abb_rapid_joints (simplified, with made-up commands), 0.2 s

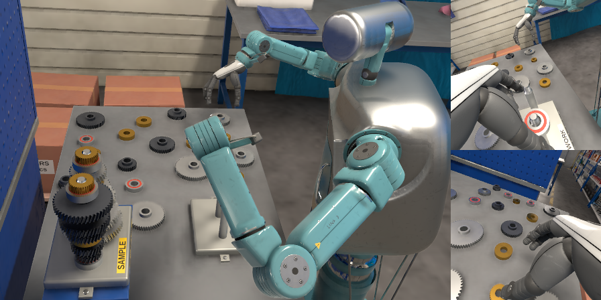R joints 26 67 -4 123 80 -68 32, 471 -282 134, -7 42 -91, 98 17 0, 75, tips 15 2 125, 21 92 126, 4 92 125. L joints 64 53 -23 113 113 -97 1, 394 210 226, -38 -18 -91, -43 90 0, 71, tips 15 11 123, 15 -105 124, 7 -44 76. Torso joints 221. Base. Camera 349 1076 879, 6 -82 -57, -99 -14 10
T_ROB_R: MoveAbsJ [26.3,66.6,-3.7,122.5,80.4,-68.1,32.0], v10, fine, tool0;
T_ROB_R: g_MoveTo 75.1;
T_ROB_R: Set_thumb [15.1,1.8,124.8];
T_ROB_R: Set_index [21.1,91.8,125.6];
T_ROB_R: Set_middle [4.2,91.9,125.3];
T_ROB_L: MoveAbsJ [63.9,52.8,-22.6,113.4,112.7,-97.4,1.3], v10, fine, tool0;
T_ROB_L: g_MoveTo 71.0;
T_ROB_L: Set_thumb [15.1,11.5,123.0];
T_ROB_L: Set_index [15.4,-105.0,124.0];
T_ROB_L: Set_middle [6.7,-44.2,75.7];
Set_torso [220.7];
Set_base [0.0,0.0,0.0];

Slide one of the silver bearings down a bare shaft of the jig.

T_ROB_R: g_MoveTo 75.4;
T_ROB_R: Set_thumb [15.2,1.8,124.9];
T_ROB_R: Set_index [21.1,91.5,125.6];
T_ROB_R: Set_middle [4.1,91.5,125.3];
T_ROB_L: g_MoveTo 69.8;
T_ROB_L: Set_thumb [15.1,8.4,124.0];
T_ROB_L: Set_index [15.3,-105.2,124.0];
T_ROB_L: Set_middle [6.8,-43.9,75.4];
Set_base [0.0,-0.1,0.0];
